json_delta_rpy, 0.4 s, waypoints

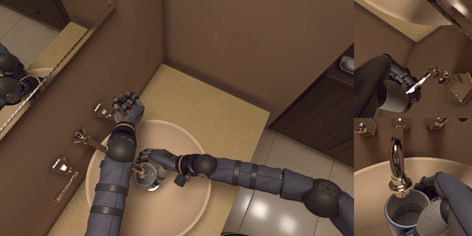R 593 300 942, -17 67 -72, 91 39 15, 72, tips 12 -3 124, 20 85 125, 3 84 126, -12 96 121, -27 104 103. L 805 319 1093, 96 26 -9, -13 72 68, 0, tips 15 -41 123, 21 -52 125, 5 -58 124, -12 -61 120, -27 -55 109. Camera 417 266 1784, 37 -14 -92, -30 -95 3

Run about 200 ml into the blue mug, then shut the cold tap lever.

{"right": {"position": {"x": -1.1, "y": -1.2, "z": 2.4}, "rotation": {"roll": 0.1, "pitch": -0.1, "yaw": 0.0}, "grip": 0.59, "thumb": {"thumb_x": 2.0, "thumb_y": 39.0, "thumb_z": -2.0}, "index": {"index_x": 0.4, "index_y": -16.7, "index_z": -1.6}, "middle": {"middle_x": 0.8, "middle_y": -8.6, "middle_z": -1.4}, "ring": {"ring_x": -0.8, "ring_y": -5.7, "ring_z": 0.6}, "little": {"little_x": -0.4, "little_y": -0.9, "little_z": 0.9}}, "left": {"position": {"x": -1.9, "y": -4.0, "z": -1.9}, "rotation": {"roll": 2.2, "pitch": 2.3, "yaw": 0.0}, "thumb": {"thumb_x": 3.1, "thumb_y": -26.2, "thumb_z": -12.4}, "index": {"index_x": -1.3, "index_y": 17.2, "index_z": -8.0}, "middle": {"middle_x": -0.5, "middle_y": 5.2, "middle_z": -2.7}, "ring": {"ring_x": 0.9, "ring_y": 5.6, "ring_z": -2.2}, "little": {"little_x": 0.3, "little_y": 0.6, "little_z": 0.0}}}
